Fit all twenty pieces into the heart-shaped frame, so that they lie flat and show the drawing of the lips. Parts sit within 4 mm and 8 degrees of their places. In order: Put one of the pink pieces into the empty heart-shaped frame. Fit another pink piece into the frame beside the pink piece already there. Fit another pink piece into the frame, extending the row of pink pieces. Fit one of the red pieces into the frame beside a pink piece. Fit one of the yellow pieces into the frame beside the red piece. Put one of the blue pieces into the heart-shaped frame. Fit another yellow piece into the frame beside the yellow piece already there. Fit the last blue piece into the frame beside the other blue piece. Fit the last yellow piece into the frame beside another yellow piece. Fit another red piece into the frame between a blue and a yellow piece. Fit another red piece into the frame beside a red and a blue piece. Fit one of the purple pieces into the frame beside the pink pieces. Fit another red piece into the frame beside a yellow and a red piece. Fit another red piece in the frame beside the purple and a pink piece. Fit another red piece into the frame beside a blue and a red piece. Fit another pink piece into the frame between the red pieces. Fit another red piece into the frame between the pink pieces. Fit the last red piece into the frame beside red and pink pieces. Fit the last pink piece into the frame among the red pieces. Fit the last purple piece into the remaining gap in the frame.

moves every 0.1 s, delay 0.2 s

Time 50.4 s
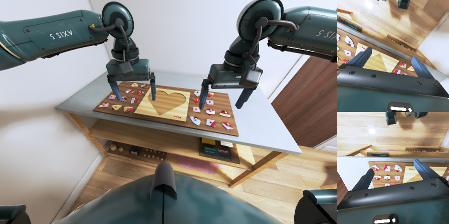C544 R541559319501600499400501497110e609514291 L471560332500600499400500497110e404516300

hold
B503502498
B510507493
B520513487
B530519481
B539525476
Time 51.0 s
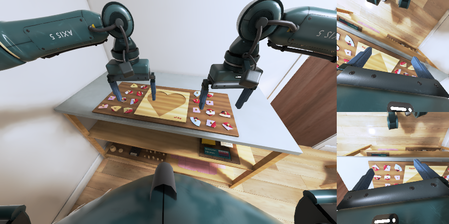C544 R541559319501600500400501497110e609514291 L471560332500600500400500497110e404516300

B545529471
B549531468
B552532467
B553533466
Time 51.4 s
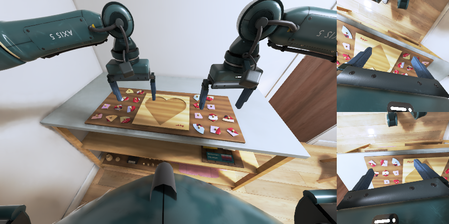C544 R541559319501600499400501497110e609514291 L471560332500600499400500497110e405516300

B551531468
B547529470
B540525474
B533521478
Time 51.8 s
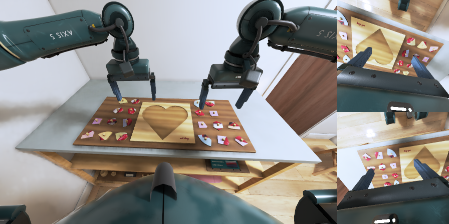C544 R541559319501600499400501497110e610514290 L471560332500600499400500497110e405516299

B524516484
B514509491
hold
hold
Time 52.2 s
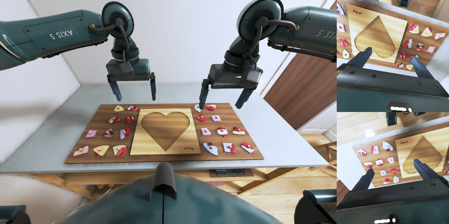C544 R541559319501600499400501497110e610514290 L471560332500600499400500497110e405516298

hold
hold
hold
hold
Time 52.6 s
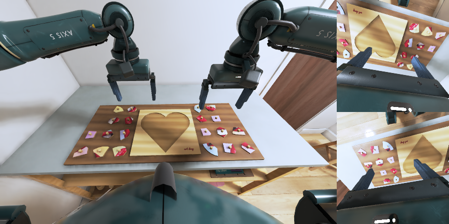C544 R541559319501600499400501497110e609514291 L471560332500600499400500497110e404516300

R506507504498507500500 L490506501498493500500
R513515510496514500500 L478514502496486500500
R519523516495520501500 L467522504495480499500
R523527519494525502500 L461526505494476498500
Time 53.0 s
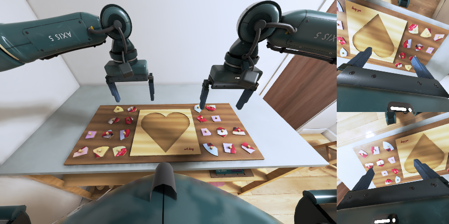C544 R544562321500600496400501507110e610516290 L466563332500600496401500486110e401518298

R526531521493527502500 L455530505494474497500
R528533523494527502500 L452532506494473497500
R528534524494526503500 L451533507494473497500
R528534524494526504500e507513495 L453532507494474496500e477514477
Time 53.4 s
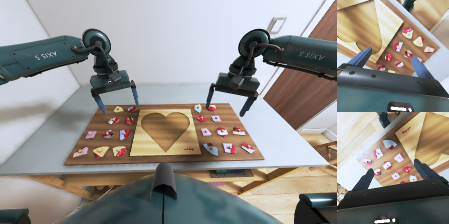C544 R553573329495599488408500539110e614522289 L450574334506599490411501455110e392524293

R525531522495527505500 L457529507495474495500
R521525519496526505500 L463524506496474495500
R516519515497522504500 L472519504496478496500
R511513511498517503500 L481513503497483497500
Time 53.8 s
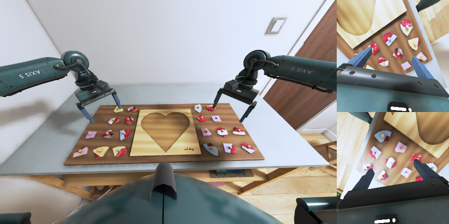C544 R565588340482597484434500575110e617529286 L429588337519597486439501421110e380532281

R505507505499510502500 L491506502499491498500
L497502501
hold
hold
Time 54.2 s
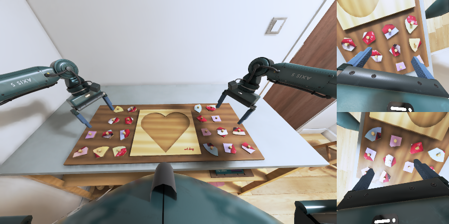C544 R568592342476596485448500585110e618531285 L424592338525596487453500412110e378534278

hold
R500500500
L501499499
hold
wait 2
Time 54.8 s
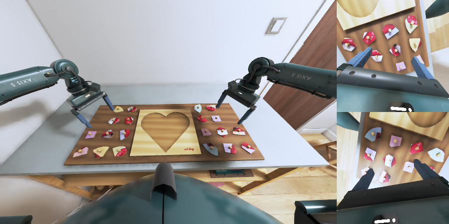C544 R568592342476596486448500585110e618531285 L424592338524596487452500412110e378534278

R508502505501500499500 L492503504501500503500
R518505511502500497500 L483506509503500506500
R528508516502500496500 L475509513504500508500
R533509520502500495500 L470511515505500509500
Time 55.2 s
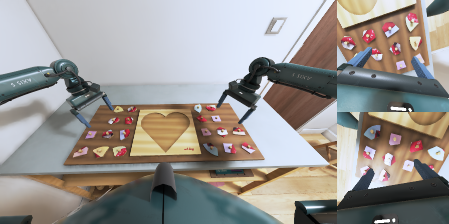C544 R572593345478597487448500585110e618532285 L421593340520597489452500412110e378534278

R534509521503500495500 L469512515506500510500
R532509519503500495500 L471511514506500510500
R526507514503500496500 L477508511505500509500
R518505510502500496500 L484506508503499507500
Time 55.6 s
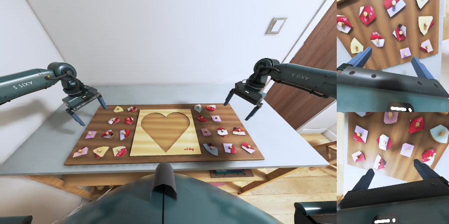C544 R584596352484598490447500585110e617533287 L409597345508600496452500412110e378535278

R509502505 L492503504
R502501502501500499500 L497501502501500501500
R500500500
hold
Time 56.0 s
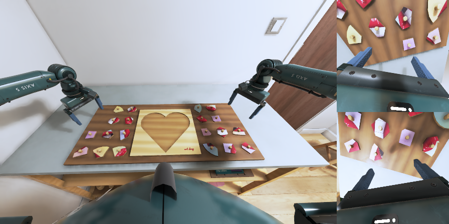C544 R591598356488599492447500585110e616534288 L403599348500600499453500412110e378535278

R498500500500501500460e500497499 L500500499500500500460
R488501496500508499460e501495498 L500501496500501500460
R476502490501515498460 L499502491500503500460
R464505484501523497460 L498504487500504500460
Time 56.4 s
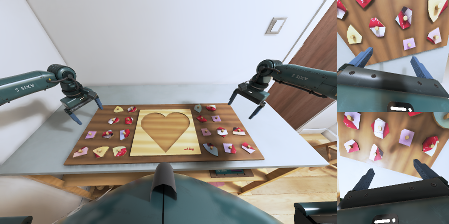C544 R590598356488599493449500586104e616533288 L403599348500600500453500412101e377535278

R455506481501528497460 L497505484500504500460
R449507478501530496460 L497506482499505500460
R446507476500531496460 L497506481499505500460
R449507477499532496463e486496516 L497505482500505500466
